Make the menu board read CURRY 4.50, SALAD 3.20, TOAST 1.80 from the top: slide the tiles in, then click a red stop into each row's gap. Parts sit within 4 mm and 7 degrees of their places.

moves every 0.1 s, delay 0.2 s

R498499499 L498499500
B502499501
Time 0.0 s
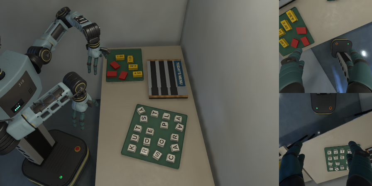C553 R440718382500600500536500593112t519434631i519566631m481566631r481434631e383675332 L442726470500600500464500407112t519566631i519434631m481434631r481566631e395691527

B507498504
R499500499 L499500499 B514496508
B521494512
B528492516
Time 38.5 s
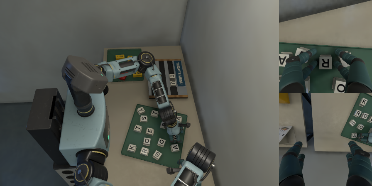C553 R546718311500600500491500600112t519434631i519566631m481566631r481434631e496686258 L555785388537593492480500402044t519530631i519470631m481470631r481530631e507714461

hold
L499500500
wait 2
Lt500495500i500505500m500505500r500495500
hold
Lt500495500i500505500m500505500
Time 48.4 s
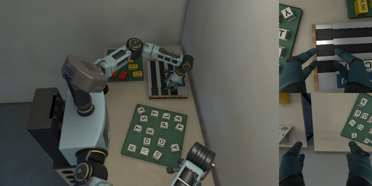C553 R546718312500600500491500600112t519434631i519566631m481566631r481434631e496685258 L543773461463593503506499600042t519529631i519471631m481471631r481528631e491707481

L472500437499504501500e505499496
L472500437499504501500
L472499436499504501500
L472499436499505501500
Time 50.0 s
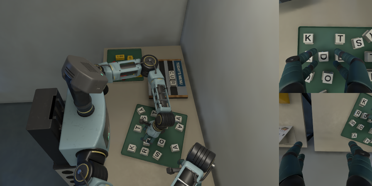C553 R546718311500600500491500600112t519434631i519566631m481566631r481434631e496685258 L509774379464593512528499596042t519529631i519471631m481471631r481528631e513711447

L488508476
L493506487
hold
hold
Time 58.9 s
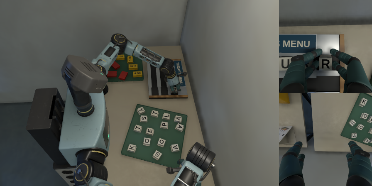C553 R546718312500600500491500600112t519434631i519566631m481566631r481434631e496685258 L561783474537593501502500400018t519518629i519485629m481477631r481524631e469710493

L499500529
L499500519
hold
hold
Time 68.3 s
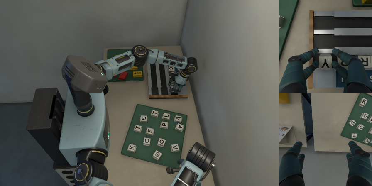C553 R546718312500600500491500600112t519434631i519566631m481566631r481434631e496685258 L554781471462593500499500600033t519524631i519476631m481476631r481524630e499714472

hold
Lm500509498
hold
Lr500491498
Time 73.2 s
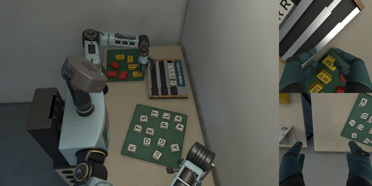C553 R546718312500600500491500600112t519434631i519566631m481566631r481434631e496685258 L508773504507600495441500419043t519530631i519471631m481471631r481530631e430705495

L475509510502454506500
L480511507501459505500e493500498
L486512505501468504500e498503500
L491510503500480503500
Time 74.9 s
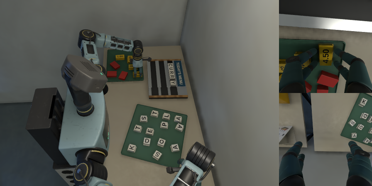C553 R546718312500600500491500600112t519434631i519566631m481566631r481434631e496685258 L497786509499600500508500400043t519530631i519471631m481471631r481530631e427704494

hold
hold
Lt500495500i500505500m500505500r500495500
hold
Lt500495500i500505500r500495500
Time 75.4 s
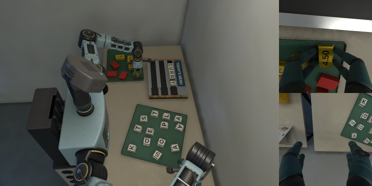C553 R546718312500600500491500600112t519434631i519566631m481566631r481434631e496685258 L497787509500600500508500400041t519529631i519471631m481471631r481529631e427704494

Lt500495500i500505500m500505500r500495500
Lt500499500i500501500m500501500r500499500
Lt500497499i500506499m500505499r500494499
Lt500494498i500511497m500510497r500489497
Lt500492497i500514496m500513496r500486496
L499494500r500488496
L499484500
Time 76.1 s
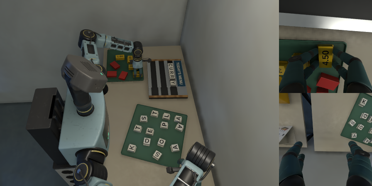C553 R546718312500600500491500600112t519434631i519566631m481566631r481434631e496685258 L497787509500600500508500400031t519523631i519477631m481477631r481523631e427704494

L502474497500504500500
L508469493500510500500
L518471487500519500500
L528476481500528500500
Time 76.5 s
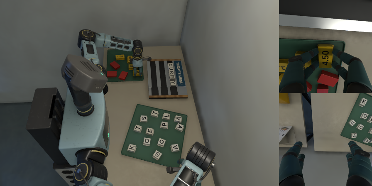C553 R546718312500600500491500600112t519434631i519566631m481566631r481434631e496685258 L498782508500600500506500400030t519523630i519477631m481477631r481523631e426704494

L539482473500535500500
L548488467500539500500
L554493462500540500500
L557496460500540500500
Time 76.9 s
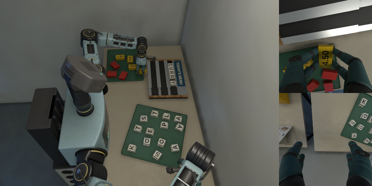C553 R546718312500600500491500600112t519434631i519566631m481566631r481434631e497685258 L510774500499600500468500405030t519523630i519477631m481477631r481523631e435705496

L558498460500540499500
L558499460500540499500
L557501460500540499500
L557503460500539499500e561505485
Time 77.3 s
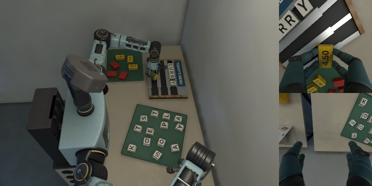C553 R546718312500600500491500600112t519434631i519566631m481566631r481434631e496685258 L528773489499600500432500427030t519523630i519477631m481477631r481523631e455707496

L554506462500539499500
L548509467500539499500
L537512474500536499500
L526514482500528498500
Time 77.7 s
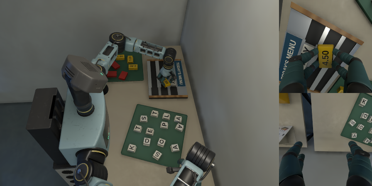C553 R546718312500600500491500600112t519434631i519566631m481566631r481434631e496685258 L547774476499600500406499465030t519523630i519477631m481477631r481523631e475709491

L516512489500518498500
L507507495500509499500
hold
hold
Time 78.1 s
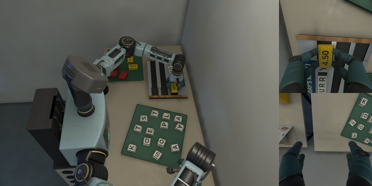C553 R546718312500600500491500600112t519434631i519566631m481566631r481434631e496685258 L556779470500600500400499496030t519523630i519477631m481477631r481523631e483711486

hold
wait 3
L499499501
hold
hold
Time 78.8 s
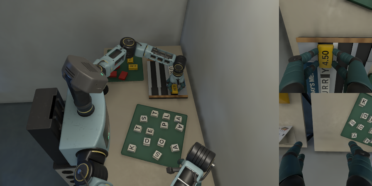C553 R546718312500600500491500600112t519434631i519566631m481566631r481434631e496685258 L557779470500600500400500498030t519523630i519477631m481477631r481523631e483711486

hold
L499505500
L498510500
L498513500
L499511499
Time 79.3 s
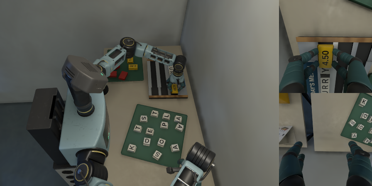C553 R546718312500600500491500600112t519434631i519566631m481566631r481434631e496685258 L557780470500600500400500498030t519523630i519477631m481477631r481523631e483712486

L499509499
L499506499
L499503500
L499501500500499499500
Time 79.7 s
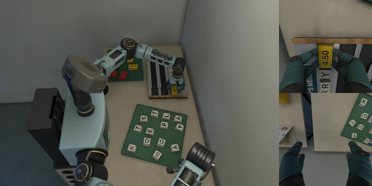C553 R546718312500600500491500600112t519434631i519566631m481566631r481434631e496685258 L557784470500600500400500498030t519523630i519477631m481477631r481523631e483713486

hold
hold
L499500500500500500500
hold
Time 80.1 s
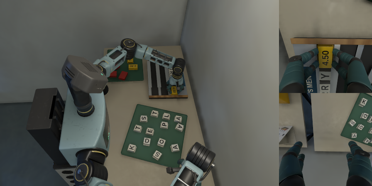C553 R546718312500600500491500600112t519434631i519566631m481566631r481434631e496685258 L557785470500600500400500497030t519523630i519477631m481477631r481523631e483713486

Lt500497499i500507498m500506498r500494498
Lt500499500i500499500m500499500r500499500
Lt500502500i500498500m500498500r500502500
Lt500504500i500496500m500496500r500504500
Lr500504500
Li500497500
Li500497500m500498500r500503500
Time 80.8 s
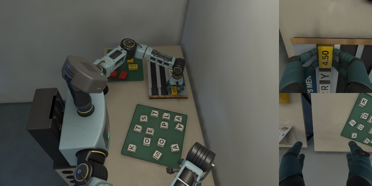C553 R546718312500600500491500600112t519434631i519566631m481566631r481434631e496685258 L557785470500600500400500497037t519527630i519473631m481473631r481526631e483713486

Li500497500
L499495500i500498500
L499488500i500499500
L495484492t500501500
L488486477
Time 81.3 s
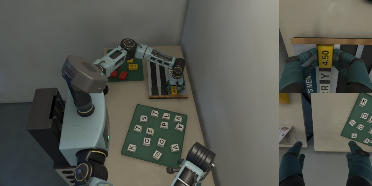C553 R546718312500600500491500600112t519434631i519566631m481566631r481434631e496685258 L557784470500600500400500497041t519528630i519471631m481472631r481529631e483713486

L482493463500501500500e498494502
L479499455t500501501m500499500e501496500
L482505462e501501499
L488510476e503503498
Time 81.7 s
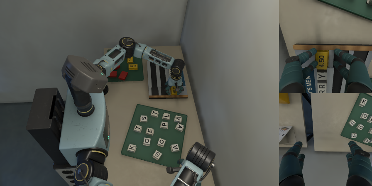C553 R546718312500600500491500600112t519434631i519566631m481566631r481434631e496685258 L552781460501600500400501498042t519529630i519471631m481471631r481529631e482711487

L494511493e503503498
L498507506e500502500
L499502517
L499500527
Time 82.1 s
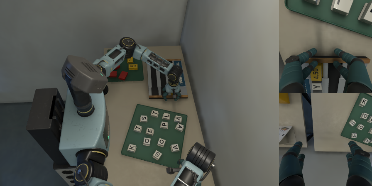C553 R546718312500600500491500600112t519434631i519566631m481566631r481434631e496685258 L550784455500600500400500498043t519529631i519471631m481471631r481529631e482712487

L498500534
L498500537
L499500534
L499499526m500500501
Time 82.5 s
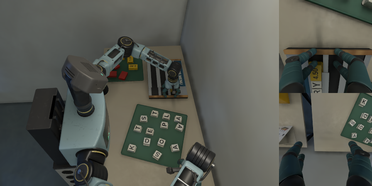C553 R546718312500600500491500600112t519434631i519566631m481566631r481434631e496686258 L549784465500600500400500498043t519529631i519471631m481471631r481529631e478712489

L499499517
hold
hold
hold
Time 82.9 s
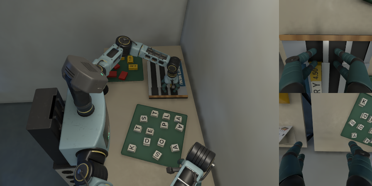C553 R546718312500600500491500600112t519434631i519566631m481566631r481434631e496686258 L549784472500600500400500498043t519529631i519471631m481471631r481529631e476712490

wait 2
L499489500t500501500m500499499r500501500
L498479499500501500500
L494474495498507500500
L488476489497514501500
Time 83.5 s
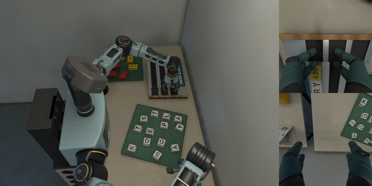C553 R546718312500600500491500600112t519434631i519566631m481566631r481434631e496685258 L549782473500600500400500498043t519530631i519471631m481470631r481529631e476711490

L481481479494524501500
L473486470493532502500
L465491460491538503500
L458495454491540504500
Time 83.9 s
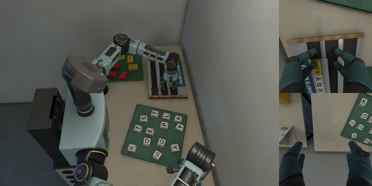C553 R546718312500600500491500600112t519434631i519566631m481566631r481434631e496686258 L545775468500600496401500517044t519530631i519471631m481470631r481530631e472709492

L455498449491540505500e495498502
L454499447492540506500
L454500447493540508500
L453500446494540509500
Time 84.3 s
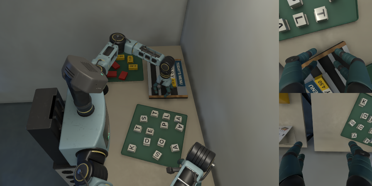C553 R546718312500600500491500600112t519434631i519566631m481566631r481434631e496685258 L532773452492599488419500559044t519530631i519471631m481470631r481530631e468709493

L453502446494540509500
L453503447495540510500
L458506452496540510500
L464508459497539510500e537507479
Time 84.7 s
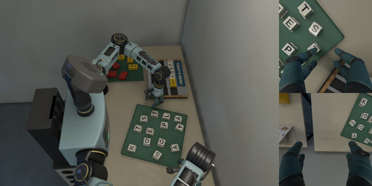C553 R546718312500600500491500600112t519434631i519566631m481566631r481434631e496685258 L516773434478597489454500589044t519530631i519471631m481470631r481530631e474710491

L473509469498532508500
L482508479499524506500
L489506489499514504500
hold
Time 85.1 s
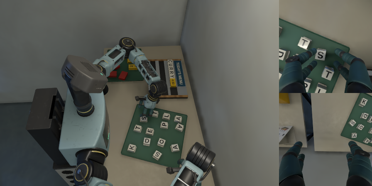C553 R546718311500600500491500600112t519434631i519566631m481566631r481434631e496685258 L504776420464593500499500600044t519530631i519471631m481470631r481530631e485713485

hold
hold
hold
L500507499
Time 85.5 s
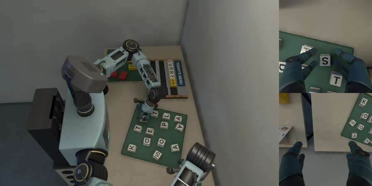C553 R546718312500600500491500600112t519434631i519566631m481566631r481434631e496685258 L503777419462593502505500600044t519530631i519471631m481470631r481530631e486713484

L500514499
L500519499
L499519500
L499515500
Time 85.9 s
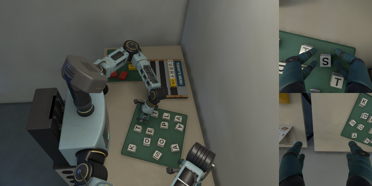C553 R546718311500600500491500600112t519434631i519566631m481566631r481434631e496685258 L503781419462593501504500600044t519530631i519471631m481470631r481530631e487715483

L499511500
L499506500
hold
hold
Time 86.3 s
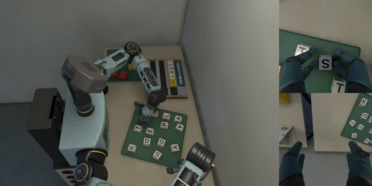C553 R546718312500600500491500600112t519434631i519566631m481566631r481434631e496685258 L503785419462593501505500600044t519530631i519471631m481470631r481530631e487717483

hold
Lt500495500i500505500m500505500r500496500
Lm500509500
Lt500495500i500505500m500504500r500496500
Lt500495500i500505500m500504500r500496500
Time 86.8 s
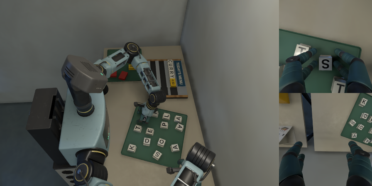C553 R546718312500600500491500600112t519434631i519566631m481566631r481434631e496685258 L503785419462593501504500600036t519526631i519474631m481475631r481527631e487717483

Lt500496500i500504500m500504500r500496500
Lt500497500r500499500
Lt500498499i500504499m500504499r500496499
Lt500495498i500508497m500509497r500491497
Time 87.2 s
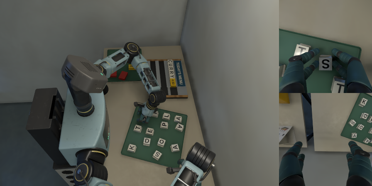C553 R546718312500600500491500600112t519434631i519566631m481566631r481434631e496685258 L503785419462593501504500600027t519522631i519478631m481476631r481526631e487717483

L499498500r500490497
L499489500m500508498r500490498
L500479501r500491498
L502473505i500501500
L506474511
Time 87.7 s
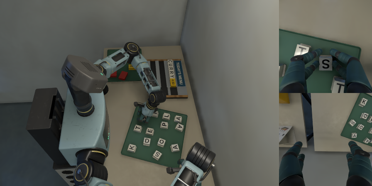C553 R546718312500600500491500600112t519434631i519566631m481566631r481434631e496685258 L504784419462593501504500600016t519517629i519485628m481477630r481525631e487716483

L513479521501499500500
L519484529
L525489539500498500500
L529493545
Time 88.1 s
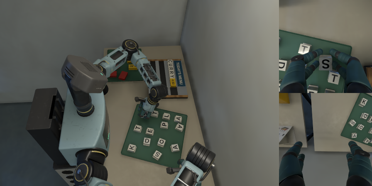C553 R546718311500600500491500600112t519434631i519566631m481566631r481434631e496685258 L506775423463593501504500600015t519517629i519486628m481477631r481525631e484712486

L532496550500498500500
L533498551e494495504
L533500551501498500500e498493502
L533500551e501494500
